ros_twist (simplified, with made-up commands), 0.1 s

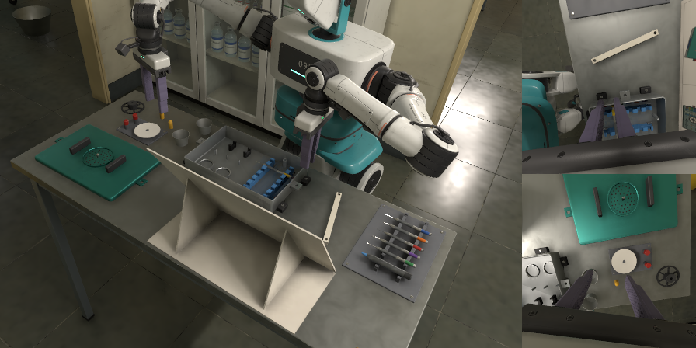R 456 -294 985, 0 0 -100, -11 -99 0, 70. L 295 156 950, 0 -1 -100, 98 19 0, 20. Base. Camera 1078 686 1714, -56 -50 -66, -70 72 5

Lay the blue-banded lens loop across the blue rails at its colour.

right_twist: {linear: {x: 0.000, y: 0.000, z: 0.000}, angular: {x: 0.00, y: 0.00, z: 0.00}}
right_gripper: {position: 0.070}
left_twist: {linear: {x: -0.057, y: 0.224, z: 0.004}, angular: {x: 0.00, y: 0.00, z: 0.00}}
left_gripper: {position: 0.020}
cmd_vel: {linear: {x: 0.000, y: 0.000}, angular: {z: 0.00}}
